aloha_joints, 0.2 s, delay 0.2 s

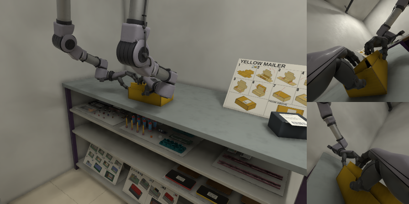R joints -14 -4 83 92 -67 -108, 311 15 88, 27 72 -64, 30 57 77, 52, tips 14 13 125, 24 80 125, 5 81 125, -14 81 122, -35 81 109. L joints -4 14 69 110 -73 -110, 358 124 80, 26 -73 -64, -30 57 -77, 52, tips 15 -14 124, 24 -80 125, 5 -80 125, -14 -81 121, -35 -81 110. Torso joints 647. Base. Camera -555 -666 406, 77 53 -34, 58 -82 3
[-0.068, 0.239, 1.205, 1.914, -1.273, -1.922, 0.54, 0.015, -0.014, 0.124, 0.024, -0.080, 0.125, 0.005, -0.080, 0.125, -0.014, -0.081, 0.121, -0.035, -0.081, 0.110, -0.246, -0.062, 1.452, 1.610, -1.167, -1.879, 0.55, 0.014, 0.013, 0.125, 0.024, 0.080, 0.125, 0.005, 0.081, 0.125, -0.014, 0.081, 0.122, -0.035, 0.081, 0.109, 0.647, 0.000, 0.000, 0.000]

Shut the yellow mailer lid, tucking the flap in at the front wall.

[-0.014, 0.224, 1.047, 1.920, -1.314, -2.022, 0.53, 0.015, -0.014, 0.124, 0.023, -0.079, 0.126, 0.005, -0.080, 0.125, -0.014, -0.081, 0.121, -0.035, -0.081, 0.110, -0.180, -0.048, 1.275, 1.667, -1.173, -1.997, 0.54, 0.015, 0.013, 0.124, 0.023, 0.080, 0.125, 0.005, 0.080, 0.126, -0.014, 0.081, 0.122, -0.035, 0.081, 0.109, 0.647, 0.000, 0.000, 0.000]
